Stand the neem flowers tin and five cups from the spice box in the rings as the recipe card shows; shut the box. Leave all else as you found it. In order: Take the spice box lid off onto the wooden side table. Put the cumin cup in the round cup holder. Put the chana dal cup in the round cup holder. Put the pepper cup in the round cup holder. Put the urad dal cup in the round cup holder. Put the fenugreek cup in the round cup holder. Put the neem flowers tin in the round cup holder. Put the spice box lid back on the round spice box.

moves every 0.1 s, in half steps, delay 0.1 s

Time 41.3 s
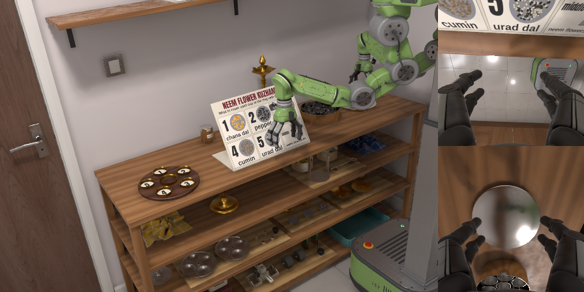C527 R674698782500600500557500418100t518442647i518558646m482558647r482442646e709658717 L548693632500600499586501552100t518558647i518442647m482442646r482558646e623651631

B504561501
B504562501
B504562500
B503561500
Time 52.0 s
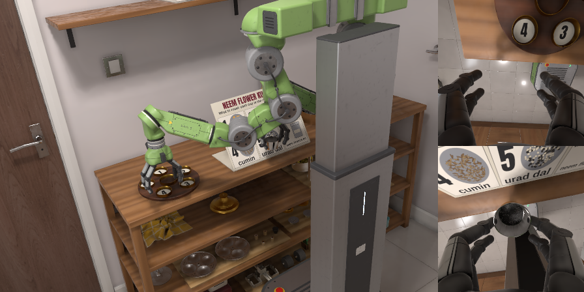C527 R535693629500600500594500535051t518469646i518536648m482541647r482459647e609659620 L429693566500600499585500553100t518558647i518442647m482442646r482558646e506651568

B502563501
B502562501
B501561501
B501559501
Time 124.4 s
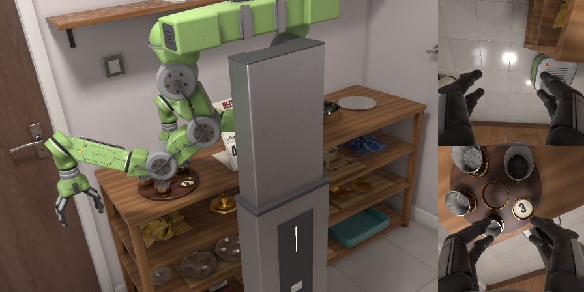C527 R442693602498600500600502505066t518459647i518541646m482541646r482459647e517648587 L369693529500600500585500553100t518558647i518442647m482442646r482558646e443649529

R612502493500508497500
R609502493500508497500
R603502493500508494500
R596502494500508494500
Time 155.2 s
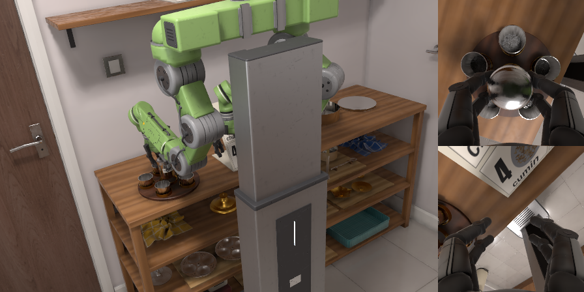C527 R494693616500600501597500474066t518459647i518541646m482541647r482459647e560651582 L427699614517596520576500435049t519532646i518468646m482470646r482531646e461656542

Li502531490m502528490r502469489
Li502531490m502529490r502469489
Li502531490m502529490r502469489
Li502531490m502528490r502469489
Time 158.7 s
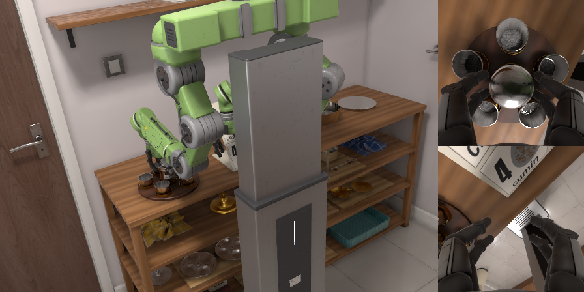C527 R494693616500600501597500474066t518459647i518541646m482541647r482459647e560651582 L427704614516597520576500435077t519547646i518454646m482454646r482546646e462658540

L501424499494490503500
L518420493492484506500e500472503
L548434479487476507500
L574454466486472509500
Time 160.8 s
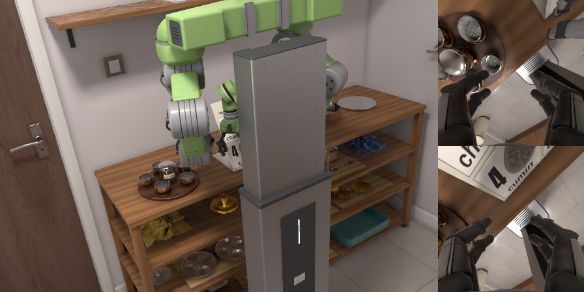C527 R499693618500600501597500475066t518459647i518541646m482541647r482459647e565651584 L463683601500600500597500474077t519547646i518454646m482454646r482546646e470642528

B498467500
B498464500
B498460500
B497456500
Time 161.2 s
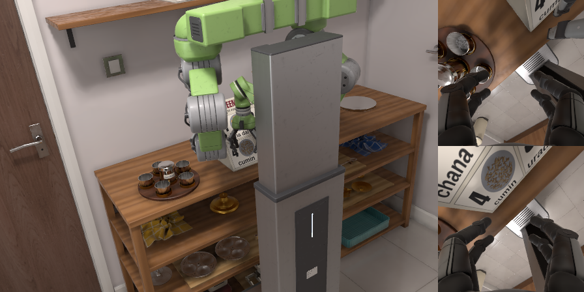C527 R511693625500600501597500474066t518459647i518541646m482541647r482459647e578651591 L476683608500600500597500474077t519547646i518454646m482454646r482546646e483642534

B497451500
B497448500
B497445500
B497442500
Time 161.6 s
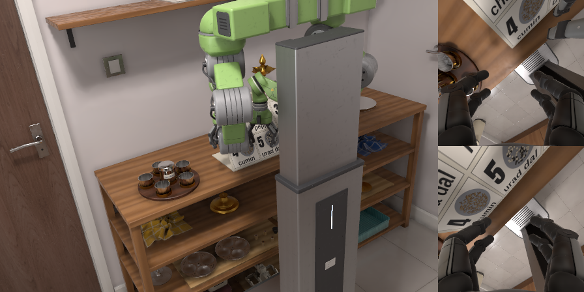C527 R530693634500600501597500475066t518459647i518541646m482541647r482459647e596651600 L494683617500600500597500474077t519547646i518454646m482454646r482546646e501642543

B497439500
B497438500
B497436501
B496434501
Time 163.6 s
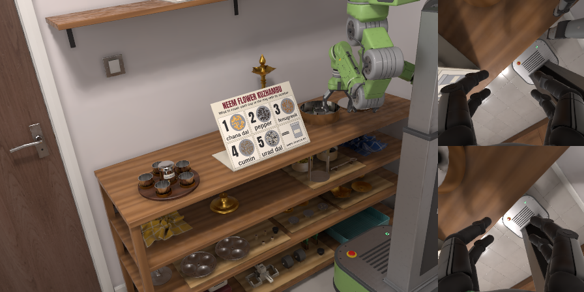C527 R655693699500600500597501475066t518459647i518541646m482541647r482459647e720651665 L619683682499600500597501475077t519547646i518454646m482454646r482546646e626642608

B498455500
B498458500
B498462500
B498466501
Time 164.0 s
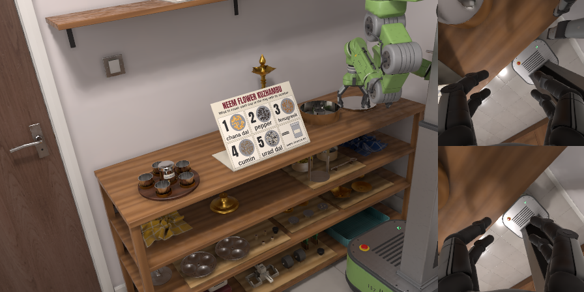C527 R673693708500600501597501475066t518459647i518541646m482541647r482459647e738651674 L637683691499600500597501475077t519547646i518454646m482454646r482546646e643642617

B499471500
B499476500
B499481500
B499485500
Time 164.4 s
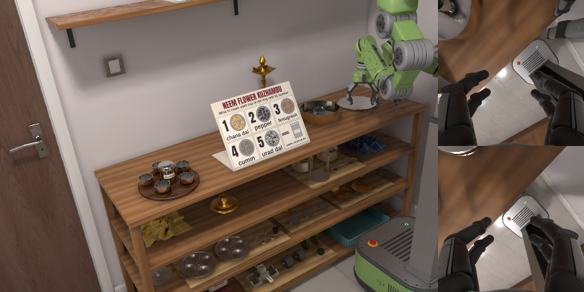C527 R684693714499600500597501475066t518459647i518541646m482541647r482459647e750651680 L649683697499600500597501475077t519547646i518454646m482454646r482546646e655642623

B499490500
B499495500
hold
hold
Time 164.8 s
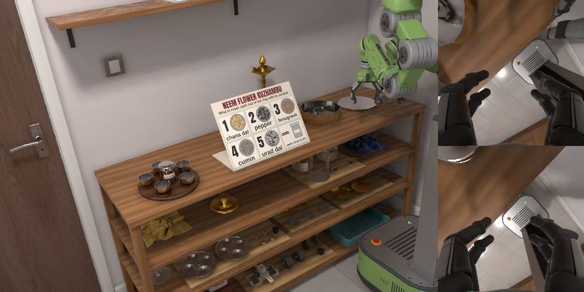C527 R688693717500600500597501475066t518459647i518541646m482541647r482459647e754651682 L653683699499600500597501475077t519547646i518454646m482454646r482546646e659642625

hold
L500500500
hold
hold
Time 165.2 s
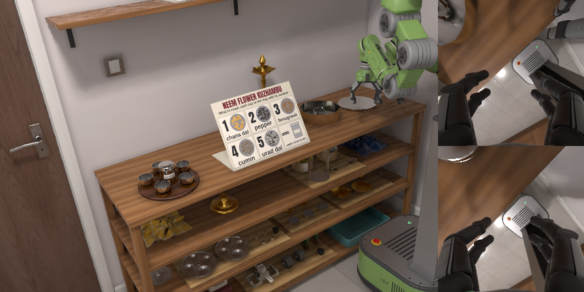C527 R688693716500600501597500475066t518459647i518541646m482541647r482459647e754651682 L652683699500600500597500475077t519547646i518454646m482454646r482546646e659642625

hold
hold
hold
R502500521500506500500t500494500i500506500m500506500r500494500 L497504517500506500500t500505500i500495500m500495500r500505500
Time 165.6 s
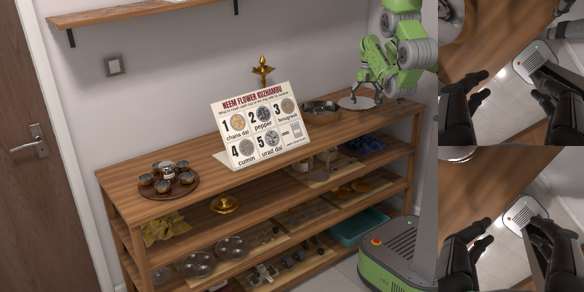C527 R688693716500600501597500475066t518459647i518541646m482541647r482459647e754651682 L653683699500600500597500475077t519547646i518454646m482454646r482546646e659642625

R506500545500512500500t500489500i500511500m500511500r500489500 L495508537500512500500t500510500i500489500m500489500r500511500
R508502569500520500500t500484500i500516500m500516500r500484500 L492510560500518500500t500510500i500489500m500489500r500511500
R508504586500524500500 L491514572500524500500
R509502597500524500500t500494499r500493499 L488516581500526500500i500497500m500497500
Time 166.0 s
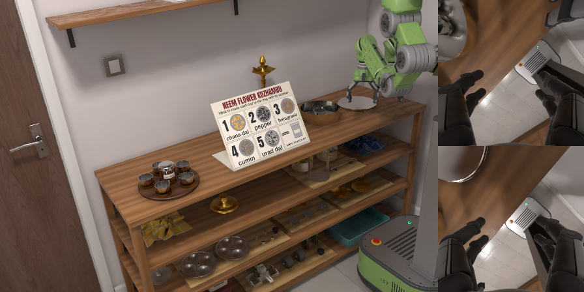C527 R689693727500600500593500464092t518446647i518554647m482554647r482446647e750651683 L651685708500600500594500465097t519556646i518444646m482444646r482556646e659643633

R509502603501524499500 L487518585503526500500
R510502605503526500500 L489518586503526500500
R511502603503526500500 L490516585503526500500
R513502602503526500500 L490514585503526500500
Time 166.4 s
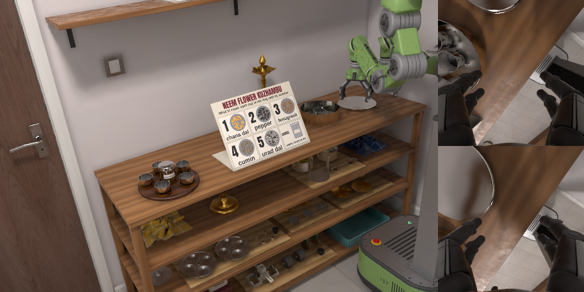C527 R691694750500600499585500447099t518442646i518558647m482558647r482442646e740651691 L649689727500600499585499447099t519557646i518442646m482442646r482558646e657646651

R513502602503526500500 L490516585503526500500
R511502603503526500500 L490518585503524500500
R510504602501526499500 L490518585503526500500
R510510602501526499500 L490522585503526500500
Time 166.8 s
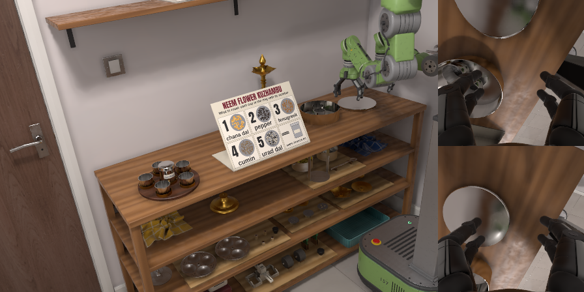C527 R694695772500600499573500432099t518442646i518558647m482558647r482442646e732651706 L646693745500600499574499432099t519557646i518442646m482442646r482558646e655645668

R510514599503524500500 L490524579503526500500
R508518586503526500500 L490524571504526501500
R508520572503526500500 L492522560504524501500
R505516552504520501500 L495516543503520500500
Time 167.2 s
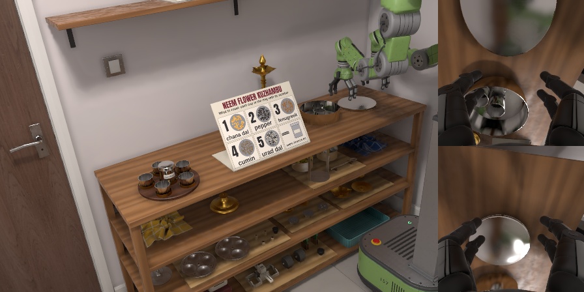C527 R696699793501600499559498419099t518442646i518558646m482558647r482442646e727648722 L644699762500600498559499419099t519557646i518442646m482442646r482558646e653642685

R502510533504514501500 L498510528503516500500
R500504514503508500500 L499504513
hold
L499498496503502500500
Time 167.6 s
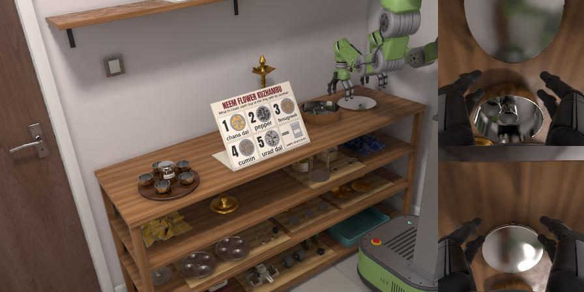C527 R697702800500600500551499414099t518442646i518558646m482558647r482442646e726647729 L643701768500600499552499414099t519557646i518442646m482442646r482558646e652640691

R499498496
L500500497
hold
hold
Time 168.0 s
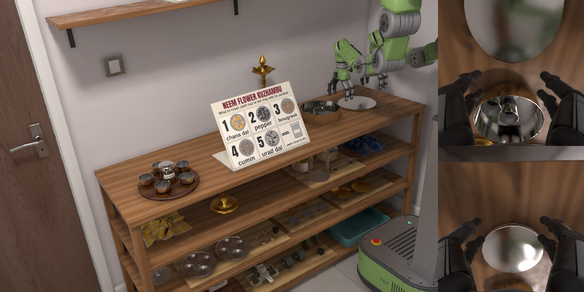C527 R696702799500600500551500414099t518442646i518558646m482558647r482442646e726647728 L643701768500600500551500414099t519557646i518442646m482442646r482558646e652641691

hold
L499498496
hold
hold
hold
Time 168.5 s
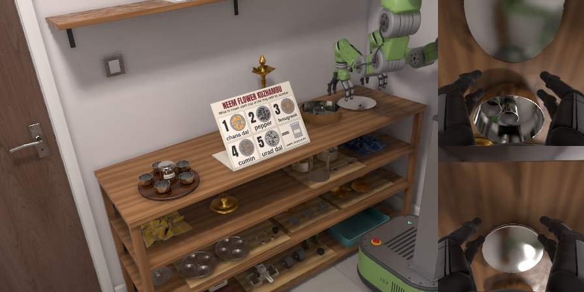C527 R696702800500600500551500414099t518442646i518558646m482558647r482442646e726647728 L643701768500600500551500414099t519557646i518442646m482442646r482558646e652641691

R501508493 L501510496
R504522490499502501500 L504522493501498499500
R503540491 L501540493
R501552496 L500554497
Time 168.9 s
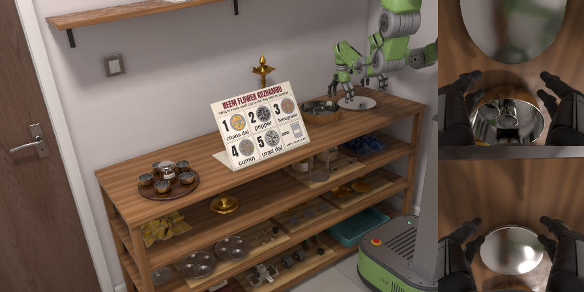C527 R697705799500600499551500414099t518442646i518558646m482558647r482442646e727648728 L644705767501600500552500414099t519557646i518442646m482442646r482558646e652642690

R500556497 L500556497
R500552497 L500550497
R500538497 L500538497
R499524496 L501526496
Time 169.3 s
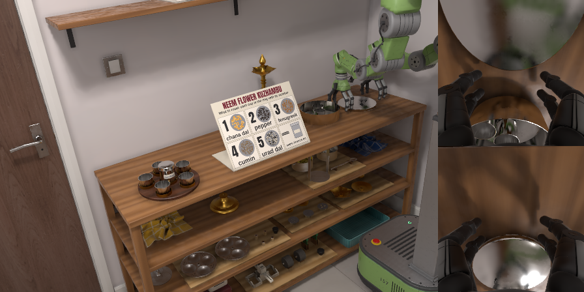C527 R697717798500600499551499414099t518442646i518558646m482558647r482442646e727651727 L644717767501600500552499414099t519557646i518442646m482442646r482558646e652644691

R491512492 L509512503
R484502488 L516502507
R483498486 L517498508
R486500489 L514498505
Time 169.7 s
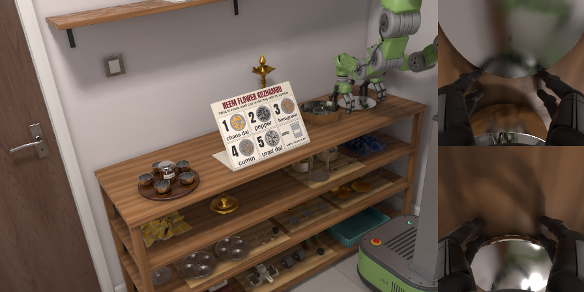C527 R695719797500600499551500414099t518442646i518558646m482558647r482442646e726652727 L646719768500600500552500414099t519557646i518442646m482442646r482558646e653644692

R490498493 L509498503
L507498501
hold
Rm500498500
Rr500501501
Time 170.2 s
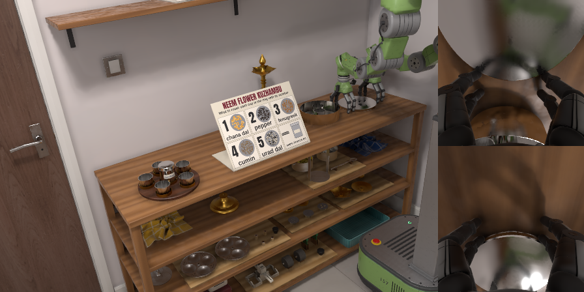C527 R694719797500600500550500414099t518442646i518558646m482559646r482441646e726652726 L647719769500600500552500414101t518558646i518441646m482442646r482558646e653643693

Rr500502501
L504496501
R494492494m500497500 L504492501t500500501i500501501
R494484494 L504484501
R494472494500498500500r500503500 L506470500
R497458494r500504500 L506456500
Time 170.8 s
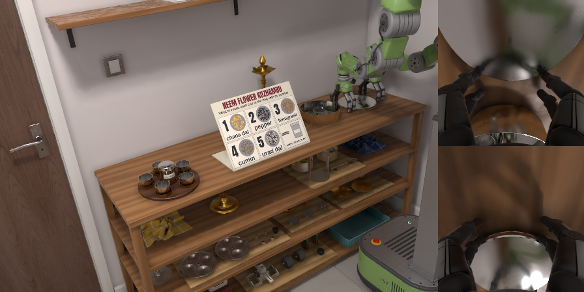C527 R693718797500600500550500413099t518442646i518558646m482559646r482440647e726652726 L647718769500600500552500415103t518559647i518440647m482442646r482558646e653643693

R496442493 L506440500t501498500i500503500
R494434494m500496500 L504432501e500490503
R494438494m500496501r500504501 L504436501i500503500
R491452492 L500450497
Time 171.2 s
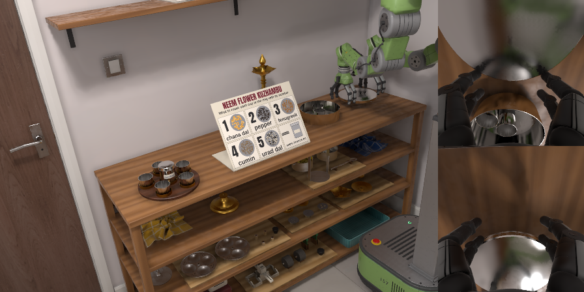C527 R694706797500600501550501413099t518442646i518558646m482559646r482441646e726650726 L647706769500600500552500415102t518559647i518441647m482442646r482558646e654642692

R470472482m500496501 L480470486
R446488470r500505501 L456486474t501497499i500504500
R422494454m500495501 L432496459
R404494443 L414496450t501497500
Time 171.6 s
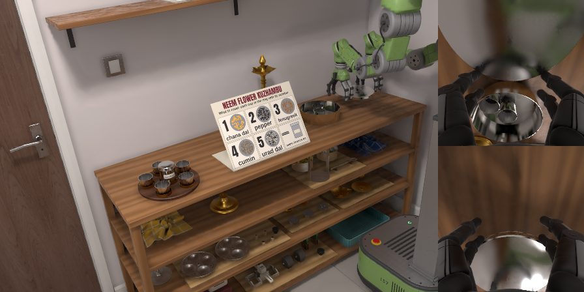C527 R687701793500600500550500413099t518442646i518558646m482559646r482441647e724648725 L640701765500600500552500415102t519559646i518441646m482442646r482558646e652642689

R399494441r500505501 L407496446i500504501
R397494439 L407494446t500497501
R400496439r500506500 L410496446i500505501
R400496442 L410496446
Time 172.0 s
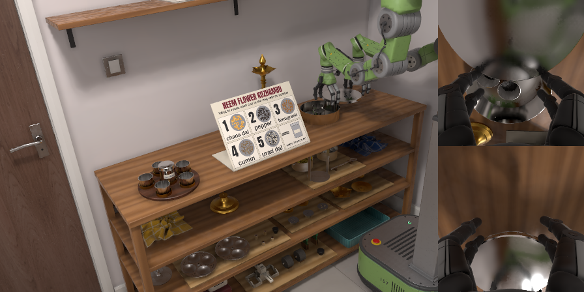C527 R666701781501600500550500413099t518442646i518558646m482559647r482441647e716648722 L619701754500600500552500415102t519559646i518441646m482442646r482558646e645645681

R400496442 L409496448e466510481
R402494441m500494501r500506501e448482494 L410496449t501497501e466508484
R410494446 L419496452i500506501
R422494454 L431494459t501496501
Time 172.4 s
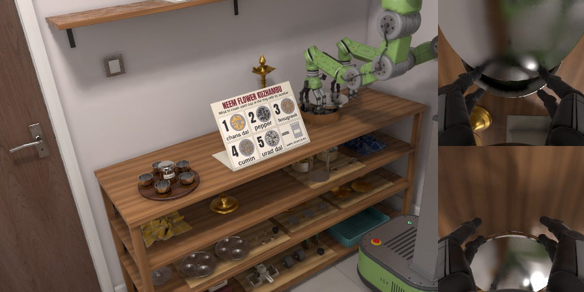C527 R646701770501600500550500413099t518442646i518558646m482559647r482441646e706646720 L599700743501600500552500415102t518559647i518441646m482442646r482558646e638647676

R441496463 L451498470
R460494472m500493500 L469496481t500496500
R479494485r500507501 L487496490i500506501
hold
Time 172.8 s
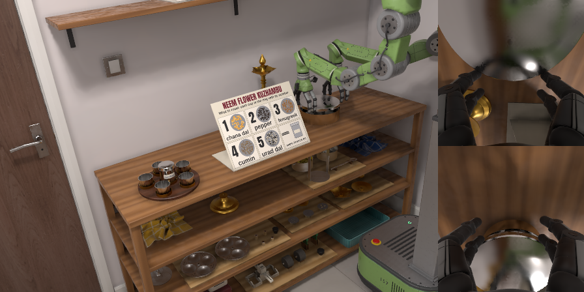C527 R635701764501600500550500414099t518442646i518558646m482559646r482441646e698643719 L588700736501600500552500415102t518558647i518441646m482442646r482558646e633647673

R499496496 Li500507501
Rm500493501
R499498496
R503506497 L510496504
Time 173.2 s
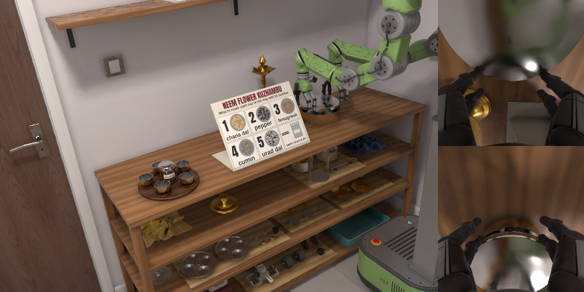C527 R635701764500600500550500414099t518442646i518558646m482559646r482441646e698643719 L588700736500600500552500415101t518558646i518441647m482442646r482558646e633647673

R506516500r500508501 L514496505i500508501
R507520501 L516496507
R506516500m500492501 L514498505500502500500
R504512499 L511502503t501496501
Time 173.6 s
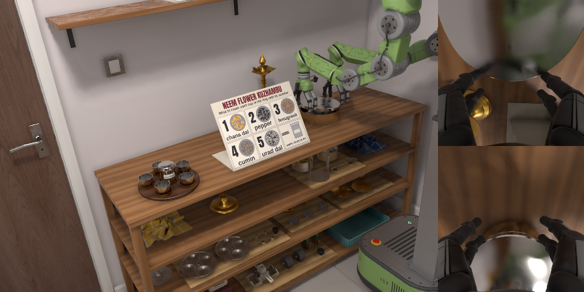C527 R636705764500600500550500414099t518442646i518558646m482559646r482442646e699644719 L590700737500600500552500415101t518558646i518442647m482442646r482558646e633647673

R500506497 L507504501t501495501
R494500494 L501502499
R489498492 L497500497
R487498490 L494500494
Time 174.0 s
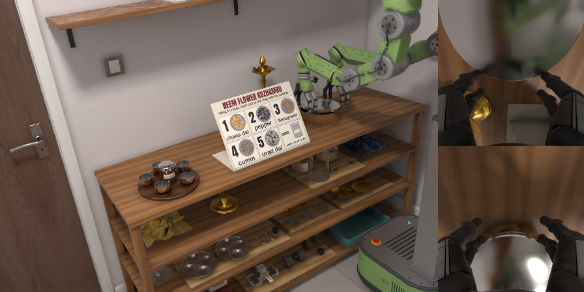C527 R636706764500600500550500414099t518442646i518558646m482558646r482442646e699645719 L589701737500600500552500415101t519558647i518442647m482442646r482558646e633647673

R487496490r500508501 L494502494
R489496492m500492502 L499510496
R493496493 L501518499
R494496494 L503520500
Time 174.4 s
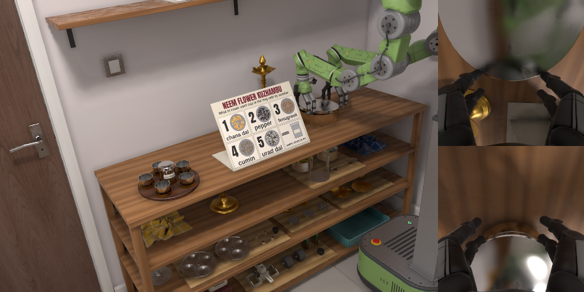C527 R634707763501600500550500414099t518442646i518558646m482559647r482442647e698644719 L588703736500600500552500415100t519558647i518442647m482442646r482558646e633647673

L503518500
L506514500
R499498496 L506506500t500495500
R506498500m500492501 L499500496
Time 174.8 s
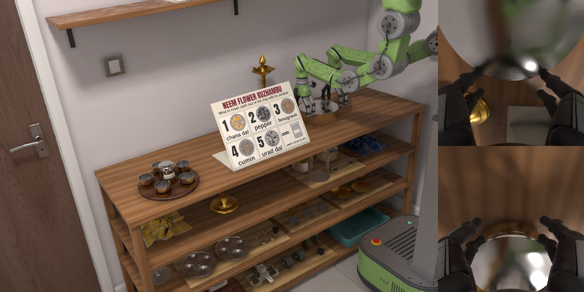C527 R634707763500600500550500414099t518442646i518558646m482558647r482442647e697644719 L587707735500600500552500415100t519558647i518442647m482442646r482558646e632648673

R513496504 L491498492
R510496504r500508501 L493498493i500505500
Rm500499499 Lt500501500i500498499
Rm500505499r500501500 Lt500504500i500495499
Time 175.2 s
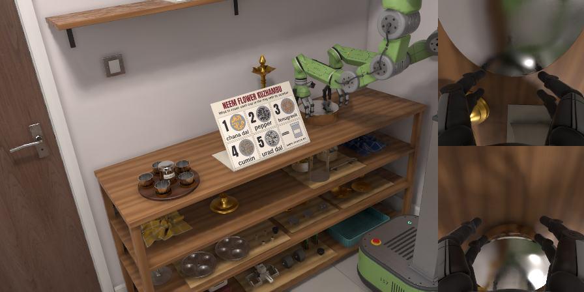C527 R635707764500600500551500414099t518442646i518558646m482551648r482448647e699644719 L585707734500600500552500414089t518554647i518448647m482442646r482558646e632648672

Rm500506499r500499500 Li500494500
R504498499m500505499r500498500 Lt500503500i500496500
Rr500497500
Rr500496500
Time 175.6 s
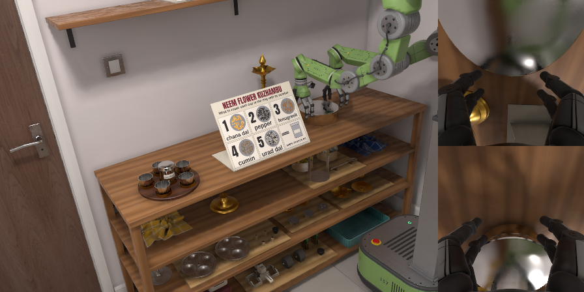C527 R635707764500600500551500414099t518442646i518558646m482557647r482447647e699644719 L585707734500600500552500414099t518558647i518442647m482442646r482558646e632648672

Rm500501500r500496499 L504496499
Rr500497499
Rr500498499
hold
Rr500499500
R506496503 L497496497
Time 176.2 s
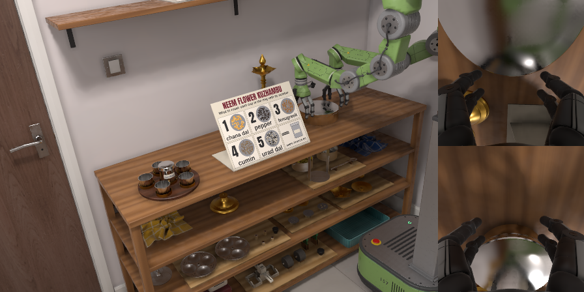C527 R635707764500600500551500414099t518442646i518558646m482558646r482443646e699644719 L586706734500600500552500414100t518558647i518442647m482442646r482558646e632648672

R513490507 L491490492
R514480505 L491478492
R506468500 L499468496
R493468493 L511468505
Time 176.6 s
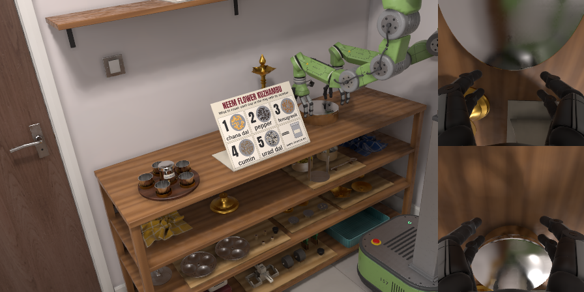C527 R637704765500600500551500414099t518442646i518558646m482558646r482442647e700645719 L584703733500600500551500414100t518558647i518442647m482442646r482558646e631648672

R479478485 L526478514
R469490478 L537490519
R464496476 L540496522
R467502479 L534502519
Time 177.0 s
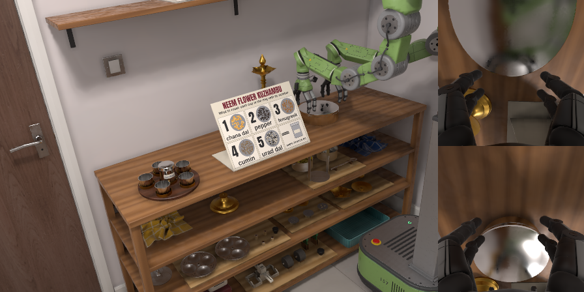C527 R631700761500600500551500414099t518442646i518558646m482558646r482442647e697642719 L589700737500600500552500414100t518558647i518442647m482442646r482558646e633646673

R477510483 L527510515
R487514487 L520514508
R497514494 L511514503
R501514499 L504514499
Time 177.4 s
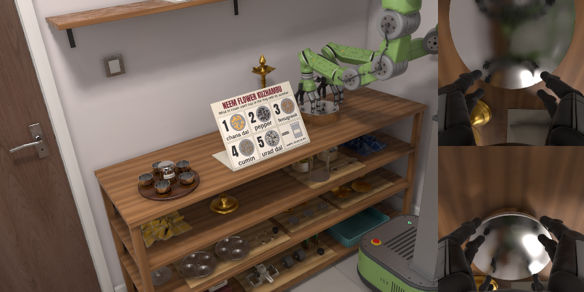C527 R626703758500600500551500414099t518442646i518558646m482558646r482442647e693640718 L594702740500600500552500414100t518558647i518442647m482442646r482558646e635647674

R503512500 L501514499
R503510500 L501512499
R504514499 L501510499
R504514499 L501512499
